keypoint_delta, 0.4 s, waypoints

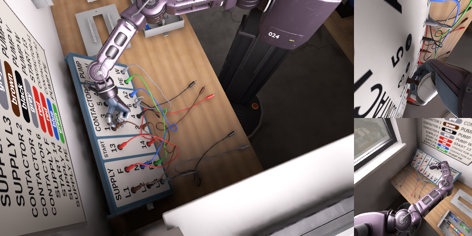R -178 796 244, -11 32 -94, 72 68 15, 0, tips 12 31 90, 15 50 92, 6 37 54, -8 36 48, -18 36 43. Base. Camera 958, 4 94 34, 100 -4 0

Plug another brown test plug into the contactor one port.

R501500501491492498509509502t503491501i499507499m500499507r500499505l501498507 B500500500
